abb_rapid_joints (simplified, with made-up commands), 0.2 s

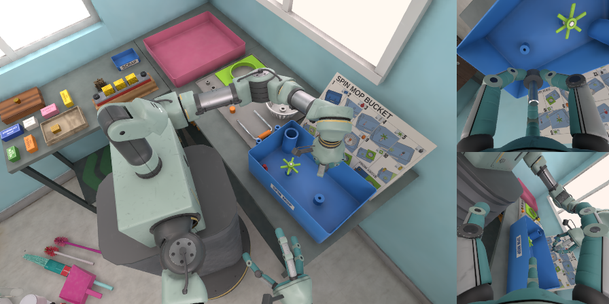R joints 77 100 -91 126 -26 75 125, 263 -252 291, -1 100 -7, 93 4 38, 142, tips 0 -82 147, 71 41 147, -71 41 147. L joints 92 2 -72 80 -143 129 137, 518 -73 235, 11 -6 -99, -28 96 -9, 25, tips 0 21 146, 18 -10 146, -18 -10 146. Torso joints 339. Base. Camera 161 -353 984, 10 50 -86, 95 -31 -8
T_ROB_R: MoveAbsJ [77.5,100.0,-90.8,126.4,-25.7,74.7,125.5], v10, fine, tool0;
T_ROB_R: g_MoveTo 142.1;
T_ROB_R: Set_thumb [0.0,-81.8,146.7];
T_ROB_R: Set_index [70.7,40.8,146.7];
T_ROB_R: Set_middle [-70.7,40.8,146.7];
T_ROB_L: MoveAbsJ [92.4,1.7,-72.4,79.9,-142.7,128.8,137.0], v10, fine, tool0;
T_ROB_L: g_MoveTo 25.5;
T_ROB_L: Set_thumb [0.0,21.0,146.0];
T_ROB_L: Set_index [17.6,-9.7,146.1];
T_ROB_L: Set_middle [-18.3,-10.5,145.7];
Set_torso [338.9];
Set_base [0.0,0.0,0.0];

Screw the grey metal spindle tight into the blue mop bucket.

T_ROB_R: MoveAbsJ [77.5,99.9,-90.8,126.5,-25.7,74.5,125.6], v10, fine, tool0;
T_ROB_L: MoveAbsJ [88.7,-5.1,-76.2,68.7,-142.3,123.5,142.8], v300, fine, tool0;
T_ROB_L: g_MoveTo 10.8;
T_ROB_L: Set_thumb [0.0,9.1,140.3];
T_ROB_L: Set_index [1.8,-1.1,137.4];
T_ROB_L: Set_middle [-3.5,-1.8,138.0];
Set_base [0.0,-0.1,0.0];
